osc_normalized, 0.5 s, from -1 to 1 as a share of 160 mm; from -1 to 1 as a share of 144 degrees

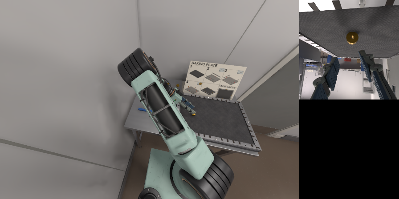R 423 -56 127, -16 -85 -51, 96 -2 -26, 46. Base. Head 12 52. Camera -7 151 715, 60 13 -79, 21 -98 0

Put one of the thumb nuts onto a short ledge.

[0.007, 0.033, -0.078, -0.031, -0.089, -0.046, 0.33, 0.000, 0.000, 0.000, 0.000, 0.000]
